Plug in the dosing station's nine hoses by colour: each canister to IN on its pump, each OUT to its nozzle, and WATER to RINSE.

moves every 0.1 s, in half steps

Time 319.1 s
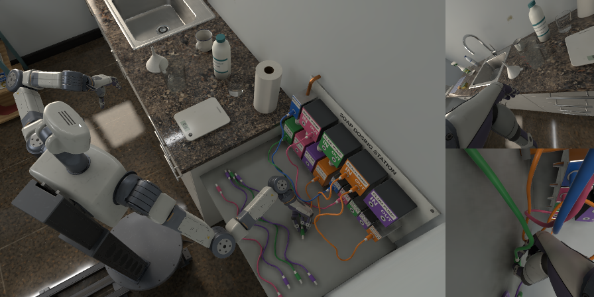C560 R568842346498565424600500497003t515534622i516561624m507543569r490540561l479540555e485816327 L367777473500600500454500411096t515512623i521394624m504394625r487393622l472396602e282757476

Rt502517494i503483494m500500497r500500497l500500498
Rt502519493i503481493m500500497l500500498
Rt503520493i504480492m500500497r500501497
Rl500501499
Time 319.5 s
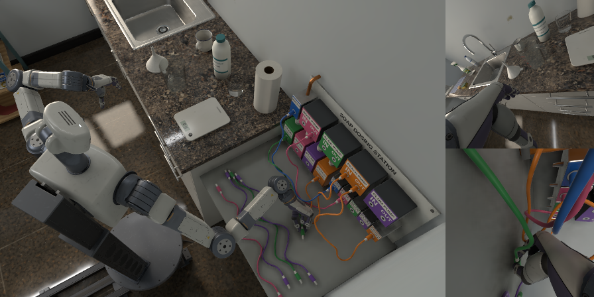C560 R568842346498565424600499497001t515535623i516560624m507543565r490540558l479540552e485816327 L368777473500600500454500411096t515512623i521394624m504394625r487393622l472396602e282757476

R499492499m500501498l500501499
R497470500
R494440497501492501500t503520492i501479491m500501499r499501499l500501499
R483416492503480505500t502513496i499486495m500501499e503472454
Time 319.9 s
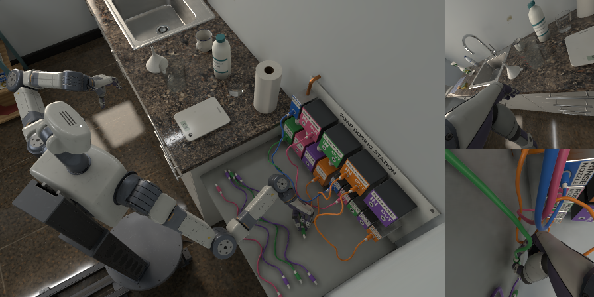C560 R568836346499565424600500499001t515536623i519560624m507544563r490541557l479541551e485815325 L368777473500600500454500411096t515512623i521394624m504394625r487393622l472396602e282757476

R470408492503472508500t501506499i497492498
R467402492503464508500i498492498r500502499
R469404496503460508500t502510497i501489497
R473404503505458510500t501513495i502487495
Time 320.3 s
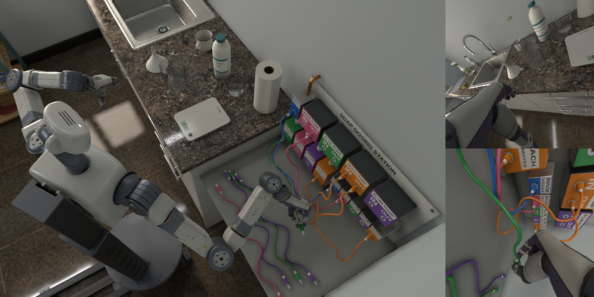C560 R562817344513568428597505523003t515534624i516560625m507545562r490543556l478542551e484810314 L368777473500600500454500411096t515512623i521394624m504394625r487393622l472396602e282757476

R479404511506454508500t502516494i503485494
R484406518507450507500t501512496i502487495
R490410529507448507500t500507498i501492498
R498416538507446504500
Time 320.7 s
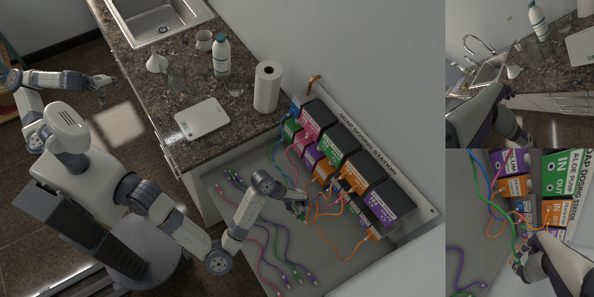C560 R559798349533572439583508554003t515535623i516560625m507545562r490543556l478542551e484807311 L368777473500600500454500411096t515512623i521394624m504394625r487393622l472396602e282757476

R506422551509442502500t501510497i502489497
R510436557507442501500t501512496i502486495
R516448563508442500500t501515495i503484494
R521458570507442498500t502517493i503482492
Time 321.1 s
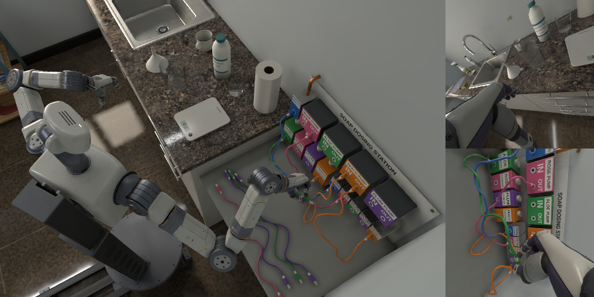C560 R562784361553575461555505584003t515535623i516560625m507545562r490543556l478542551e489802314 L368777473500600500454500411096t515512623i521394624m504394625r487393622l472396602e282757476

R523470574507442498500t502520492i504480491
R523480577507442495500t502521492i503479491e517474505
R523492579507440495500t502520492e516476506
R523500579505440494500
